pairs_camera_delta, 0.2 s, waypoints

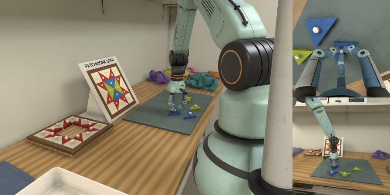R 145 56 1016, 0 94 33, -98 -7 19, 10, tips 0 -13 146, 12 7 147, -10 6 147. Base. Camera 419, 1 -95 -33

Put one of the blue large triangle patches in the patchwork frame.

position x=+0 y=-1 z=-1 rotation rx=-0.1 ry=+0.1 rz=+0.0 grip=-10 thumb thumb_x=+0 thumb_y=+5 thumb_z=-3 index index_x=-7 index_y=-4 index_z=-4 middle middle_x=+5 middle_y=-4 middle_z=-4 | base forward=+0 left=+0 turn_left=+0.0
